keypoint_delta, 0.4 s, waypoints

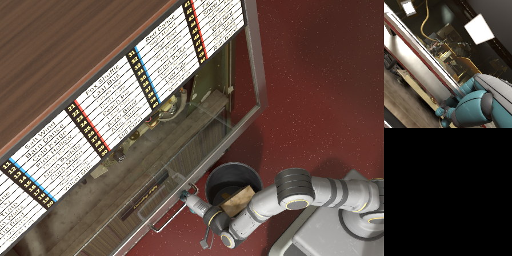R -132 1574 454, -48 73 48, -53 -68 51, 0, tips 11 45 100, 18 39 105, 4 32 100. Camera 2310, -6 91 40, 100 7 0

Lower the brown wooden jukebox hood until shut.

R452581549479475520482471516t502495503i499496499m500506504
